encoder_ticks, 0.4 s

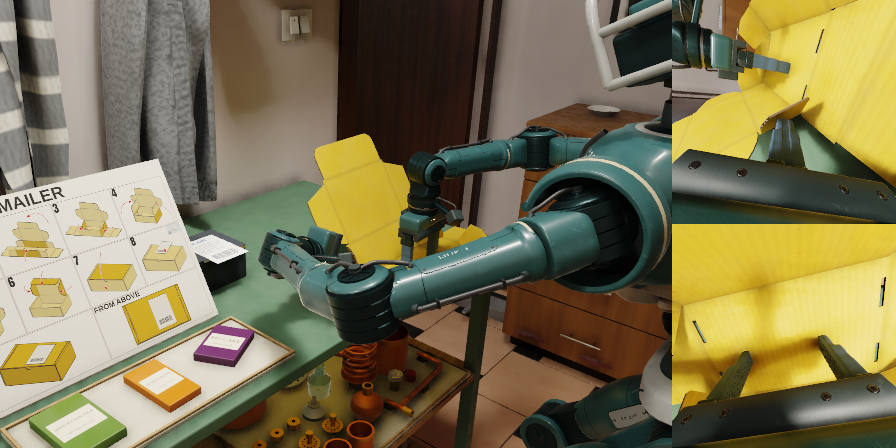R joints 79 13 -87 88 80 -90 71, 449 5 775, 0 0 -100, -6 100 0, 88. L joints 64 55 -76 82 142 -60 3, 507 174 814, 4 -90 -44, -1 44 -90, 0. Torso joints 266. Base. Camera -206 1023 1359, 61 -70 -38, -75 -66 2
2952,2197,1055,3048,2957,1025,2858,88,2776,2676,1180,2979,3667,1366,2085,0,266,0,0,2048

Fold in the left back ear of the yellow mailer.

2944,2198,1051,3044,2953,1034,2854,88,2775,2661,1170,3064,3630,1447,2149,0,265,0,0,2048
